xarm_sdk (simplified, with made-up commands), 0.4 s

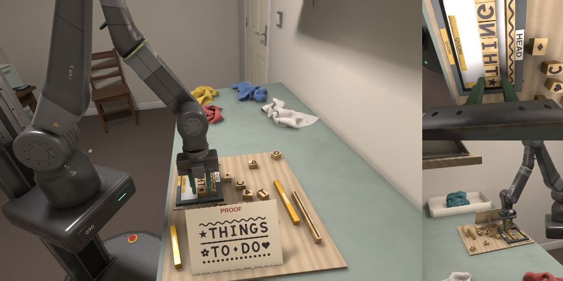R 418 141 41, 1 -1 -100, 89 46 0, 33. Base. Camera 681 -294 519, -38 76 -53, 92 39 -9
arm.set_servo_cartesian([418.5, 140.8, 41.1, -179.9, 0.9, 117.4])
arm.set_gripper_position(252)
base.move(0.0, 0.0, 0.0)

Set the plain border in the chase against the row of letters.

arm.set_servo_cartesian([420.0, 141.0, 53.7, -180.0, 0.8, 117.4])
